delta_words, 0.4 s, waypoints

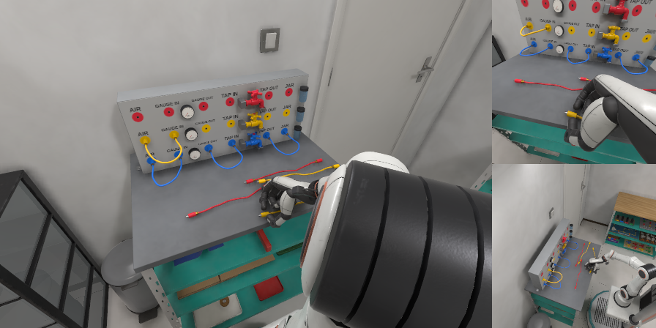R 61 586 475, -48 87 -13, -28 -1 96, 11, tips 24 44 154, 25 90 157, 9 62 105, -14 57 93, -31 56 84. Base. Head -23 38. Camera 586, 0 62 78, 100 0 0

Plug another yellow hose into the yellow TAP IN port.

R down 4 near 1 tipaway 0 close 1t501500500i500500500m500500500l500500500 B500500500
